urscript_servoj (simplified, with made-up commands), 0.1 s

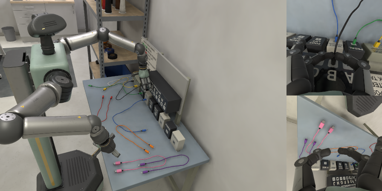R joints 67 126 -83 138 -52 11 -16, 263 -446 158, 28 26 -92, -52 85 8, 16, tips 0 -18 129, 23 102 129, 0 16 130, -23 103 129. L joints 105 9 -115 63 -69 21 58, 661 60 183, 9 -8 -99, -1 100 -8, 0, tips 0 10 130, 23 -78 145, 0 -8 132, -23 -77 145. Torso joints 744. Base. Camera 99 -1102 1020, 36 73 -59, 92 -39 8
right: servoj([1.1611, 2.2036, -1.4440, 2.4003, -0.9134, 0.1993, -0.2838])
right: rq_move(223)
right: set_thumb([0.000, -0.018, 0.129])
right: set_index([0.023, 0.102, 0.129])
right: set_middle([0.000, 0.016, 0.130])
right: set_ring([-0.023, 0.103, 0.129])
left: servoj([1.8246, 0.1531, -1.9999, 1.1072, -1.2068, 0.3736, 1.0094])
left: rq_move(255)
left: set_thumb([0.000, 0.010, 0.130])
left: set_index([0.023, -0.078, 0.145])
left: set_middle([0.000, -0.008, 0.132])
left: set_ring([-0.023, -0.077, 0.145])
set_torso([0.744])
set_base([0.000, 0.000, 0.0000])

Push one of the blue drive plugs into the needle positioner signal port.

right: servoj([1.1594, 2.1940, -1.4422, 2.3951, -0.9155, 0.1976, -0.2800])
right: set_index([0.023, 0.102, 0.130])
left: servoj([1.8196, 0.1321, -2.0105, 1.0576, -1.2041, 0.3869, 0.9861])
left: set_thumb([0.000, -0.004, 0.120])
left: set_middle([0.000, 0.016, 0.115])
